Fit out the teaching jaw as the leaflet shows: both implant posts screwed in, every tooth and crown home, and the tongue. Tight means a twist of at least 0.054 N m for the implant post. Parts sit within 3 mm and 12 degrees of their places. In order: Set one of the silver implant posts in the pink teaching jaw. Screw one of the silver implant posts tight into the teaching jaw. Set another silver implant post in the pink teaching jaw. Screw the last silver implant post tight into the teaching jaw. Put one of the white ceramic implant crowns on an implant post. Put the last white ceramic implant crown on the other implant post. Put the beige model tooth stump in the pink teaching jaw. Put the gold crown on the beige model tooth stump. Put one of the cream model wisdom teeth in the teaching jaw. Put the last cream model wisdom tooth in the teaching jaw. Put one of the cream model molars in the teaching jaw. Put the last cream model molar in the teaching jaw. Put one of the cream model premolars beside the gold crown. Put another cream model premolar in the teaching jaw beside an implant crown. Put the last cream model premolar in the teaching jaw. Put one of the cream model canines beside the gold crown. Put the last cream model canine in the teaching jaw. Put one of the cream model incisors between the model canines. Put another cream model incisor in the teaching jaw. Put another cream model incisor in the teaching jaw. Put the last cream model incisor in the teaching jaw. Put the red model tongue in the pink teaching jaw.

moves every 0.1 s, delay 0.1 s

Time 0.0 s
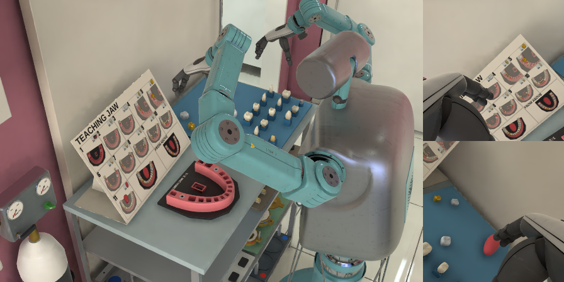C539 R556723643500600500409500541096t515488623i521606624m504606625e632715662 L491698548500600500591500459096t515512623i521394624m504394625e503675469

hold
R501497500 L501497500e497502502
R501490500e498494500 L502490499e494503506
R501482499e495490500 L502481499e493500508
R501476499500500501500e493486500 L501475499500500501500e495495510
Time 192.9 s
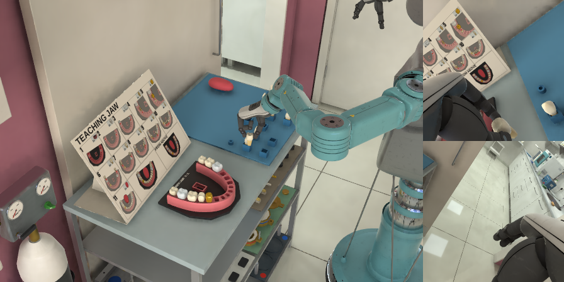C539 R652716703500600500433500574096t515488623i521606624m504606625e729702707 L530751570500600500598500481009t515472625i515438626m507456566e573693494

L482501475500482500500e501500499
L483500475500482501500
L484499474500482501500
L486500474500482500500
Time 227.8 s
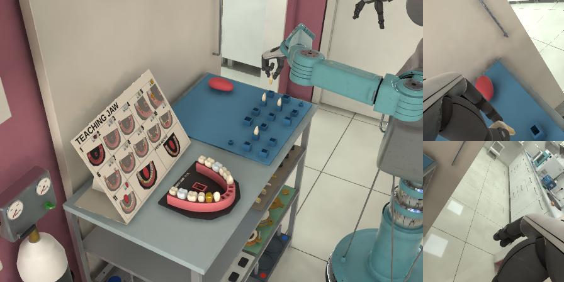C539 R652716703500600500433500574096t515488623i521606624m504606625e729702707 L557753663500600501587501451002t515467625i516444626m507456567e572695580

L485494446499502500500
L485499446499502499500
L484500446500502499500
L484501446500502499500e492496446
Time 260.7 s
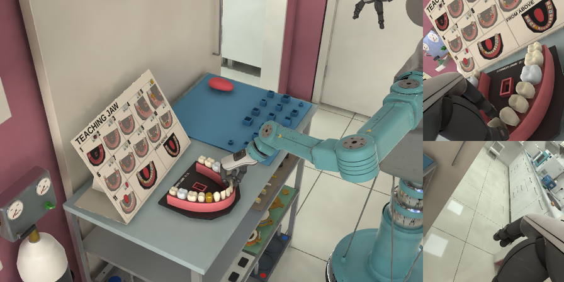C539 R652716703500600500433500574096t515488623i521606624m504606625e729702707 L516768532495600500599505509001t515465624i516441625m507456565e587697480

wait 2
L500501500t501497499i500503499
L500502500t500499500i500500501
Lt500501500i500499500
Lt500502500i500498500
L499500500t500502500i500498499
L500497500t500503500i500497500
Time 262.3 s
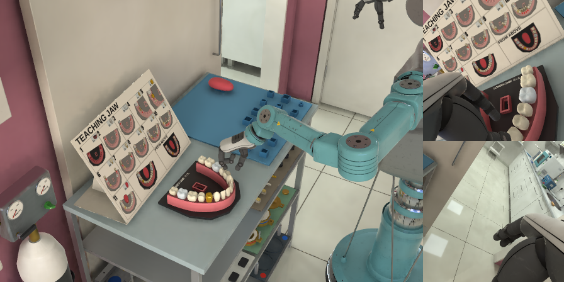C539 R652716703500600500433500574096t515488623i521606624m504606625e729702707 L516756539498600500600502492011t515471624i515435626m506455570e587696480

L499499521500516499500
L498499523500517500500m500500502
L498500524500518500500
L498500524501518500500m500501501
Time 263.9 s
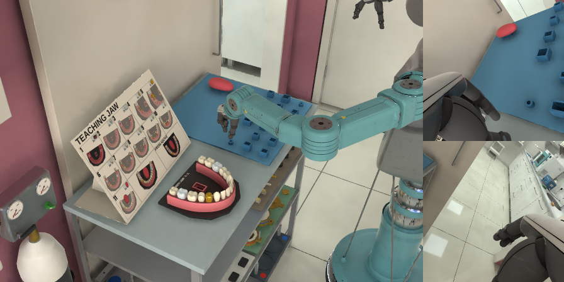C539 R652716703500600500433500574096t515488623i521606624m504606625e729702707 L514755580500600500541500409010t515471624i515435625m506457574e568700503

L498500526500519500500
L499500525500519500500
L499500525500519501500
L498500525500518501500
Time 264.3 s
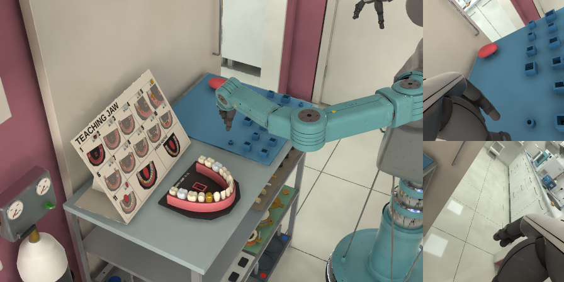C539 R652716703500600500433500574096t515488623i521606624m504606625e729702707 L514755591500600500514500401010t515471624i515435626m506457574e563702515

L499500522500516500500
L499500518500513500500
L499500511500508500500
hold
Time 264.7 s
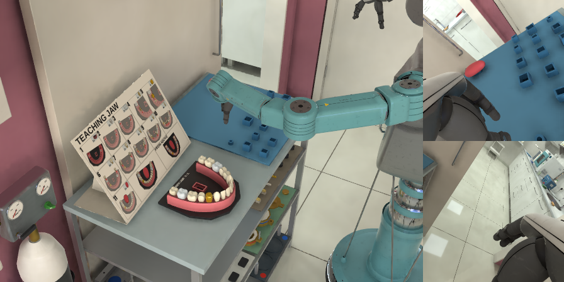C539 R652716703500600500433500574096t515488623i521606624m504606625e729702707 L514755600500600500490500400010t515471624i515435625m506457574e560704528

hold
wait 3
L499500500
hold
hold
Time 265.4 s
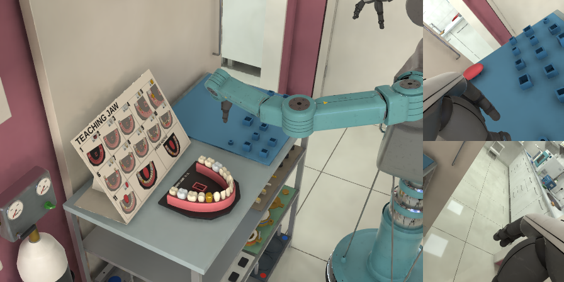C539 R652716703500600500433500574096t515488623i521606624m504606625e729702707 L513755601500600500488500401010t515471624i515435625m506457574e560704531

hold
B502501496
B507503485
B515505469
B523507453
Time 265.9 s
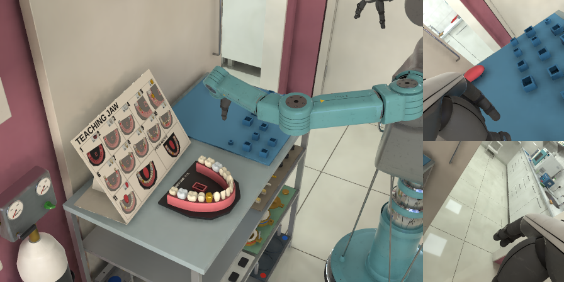C539 R654715704500600500435500576096t515488623i521606624m504606625e730702707 L512755607500600500485500401010t515471624i515435625m506457574e558704533

L499501501 B529509442
B532510434
B533511431
B532510433
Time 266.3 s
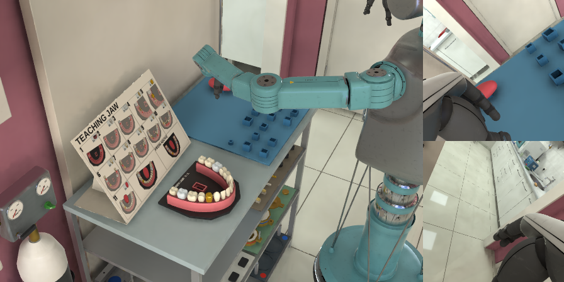C539 R664716712500600500450500586096t515488623i521606624m504606625e739702702 L508755642500600500467500406010t515471624i515435625m506457574e541704559

B530509439
B525508449
B518506462
B510504477
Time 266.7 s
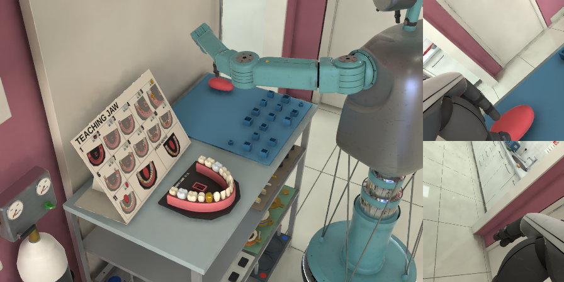C539 R676716718500600500465500594096t515488623i521606624m504606625e749702694 L510755676500600500451500413010t515471624i515435625m506457574e527704591

hold
hold
hold
hold
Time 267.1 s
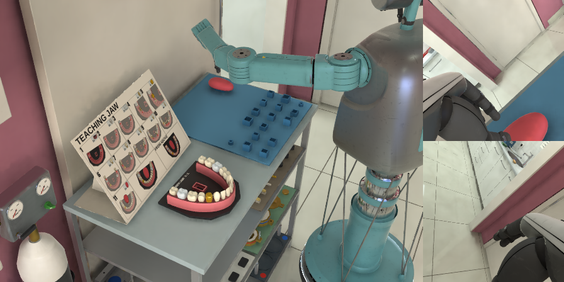C539 R678716718500600500468500595096t515488623i521606624m504606625e750702692 L511755680500600500449500414010t515471624i515435625m506457574e525704598

hold
L500510502t500504500i500496500
L501519503t500510500i500490500
L501524504t501515500i500485500
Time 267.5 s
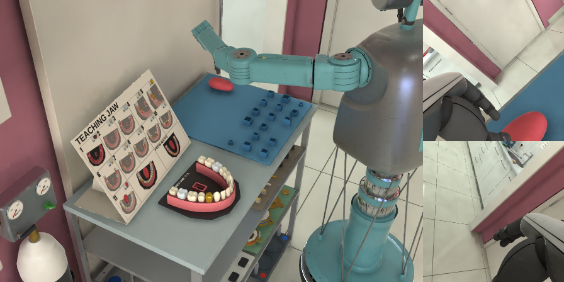C539 R678716718500600500468500595096t515488623i521606624m504606625e750702692 L511757681500600500449500414013t515473625i515433625m506457574e525704598

L501522504t501517500i500483500
L501514502t500516500i500484500
hold
hold
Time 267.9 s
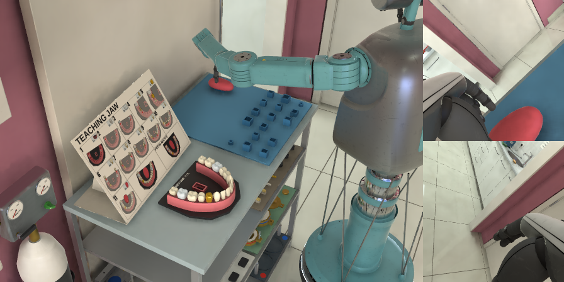C539 R678716718500600500468500595096t515488623i521606624m504606625e750702692 L511765682500600500449500414043t515493625i515413626m506457574e527709600

hold
hold
hold
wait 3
L500507499500499500500t500496500i500504500
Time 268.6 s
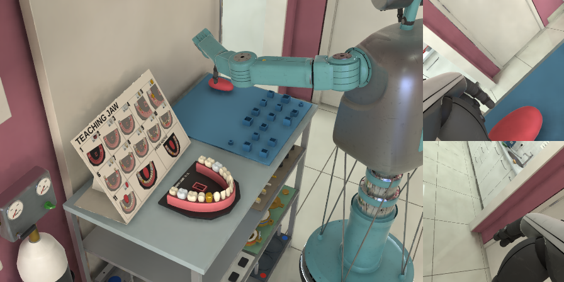C539 R678716718500600500468500595096t515488623i521606624m504606625e750702692 L511765682500600500449500414048t515496625i515410626m506457574e527709600

L499515498
L499519498500499500500i500504500
L500517500t500497500i500504500
L500512500t500497500i500504500
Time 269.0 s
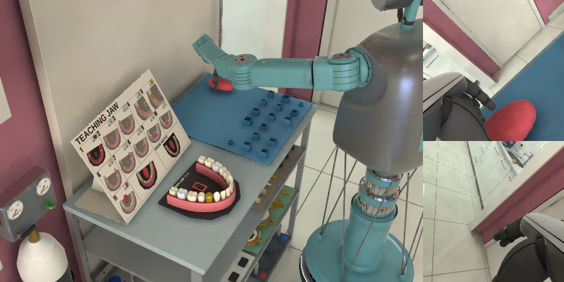C539 R678716718500600500468500595096t515488623i521606624m504606625e750702692 L511771682500600500450500413042t515493625i515414626m506457574e527711600

L500506501t500497500i500504500
Lt500497500i500505500
Lt500497500
Lt500497500i499500500
